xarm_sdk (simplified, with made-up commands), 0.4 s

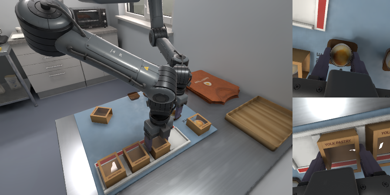R 480 -188 57, 0 0 -100, -25 -97 0, 68. L 420 11 48, 0 0 -100, -98 21 0, 44. Base. Camera 688 -473 532, -55 58 -59, 72 69 1
right.set_servo_cartesian([479.6, -187.7, 57.0, 179.8, 0.0, -14.5])
right.set_gripper_position(619)
left.set_servo_cartesian([420.2, 10.7, 48.3, 179.8, 0.1, -102.2])
left.set_gripper_position(401)
base.move(0.0, 0.0, 0.0)

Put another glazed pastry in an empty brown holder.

right.set_servo_cartesian([479.5, -187.8, 53.2, 179.8, -0.1, -14.5])
right.set_gripper_position(764)
left.set_servo_cartesian([420.0, 10.7, 45.0, 180.0, 0.4, -102.3])
left.set_gripper_position(672)
base.move(0.1, 0.0, 0.0)
